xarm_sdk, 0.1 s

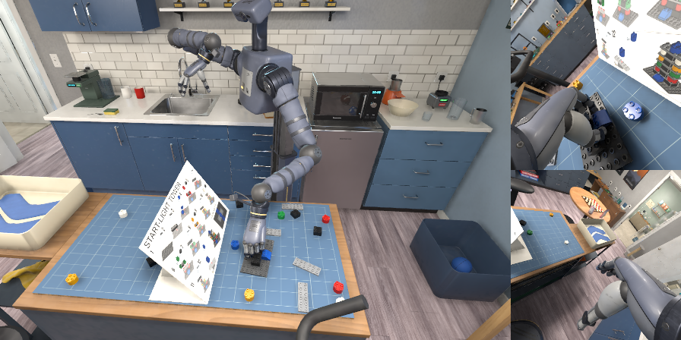R 373 10 447, 0 0 -100, 100 0 0, 96, tips 15 -12 123, 21 106 124, 4 106 125, -13 107 122, -28 104 102. L 371 614 34, -1 1 -100, -64 -77 0, 18, tips 15 -24 124, 16 -71 125, 7 -43 72, -10 -40 64, -21 -39 57. Base. Camera 600 1169 819, -33 -75 -57, -91 41 -1
right.set_servo_cartesian([372.9, 10.2, 447.2, 180.0, -0.1, 90.0])
right.set_gripper_position(850)
right.move_thumb(14.9, -12.0, 123.1)
right.move_index(21.1, 105.7, 124.2)
right.move_middle(3.9, 106.3, 125.3)
right.move_ring(-12.5, 106.7, 121.6)
right.move_little(-28.2, 104.4, 102.2)
left.set_servo_cartesian([371.1, 614.1, 33.8, -180.0, 1.1, -39.9])
left.set_gripper_position(160)
left.move_thumb(15.4, -24.0, 123.8)
left.move_index(15.8, -70.7, 125.0)
left.move_middle(6.6, -43.4, 71.7)
left.move_ring(-10.2, -40.2, 63.9)
left.move_little(-21.2, -39.4, 57.5)
base.move(0.0, 0.0, 0.0)

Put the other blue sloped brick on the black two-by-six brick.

right.set_servo_cartesian([373.3, 10.7, 447.0, 180.0, -0.1, 90.0])
left.set_servo_cartesian([371.2, 614.3, 41.5, -180.0, 1.1, -39.9])
left.set_gripper_position(322)
left.move_thumb(14.4, -10.3, 124.3)
left.move_index(14.3, -81.1, 125.4)
left.move_middle(6.6, -43.6, 73.8)
left.move_ring(-10.3, -40.3, 65.2)
left.move_little(-21.0, -39.7, 59.1)
